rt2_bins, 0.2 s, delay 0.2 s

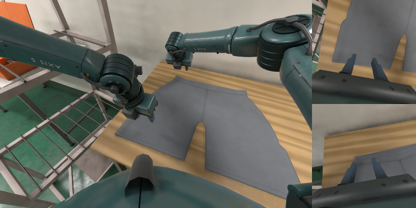R 693 -192 929, 52 -35 -78, -47 -88 8, 44. L 383 8 933, 22 -20 -95, -47 -88 8, 44. Base. Head -5 46. Camera 110 -6 1275, 69 -6 -72, -9 -100 0

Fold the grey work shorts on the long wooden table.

0 136 132 113 128 126 126 147 135 152 113 130 131 126 152 128 128 128 128 128
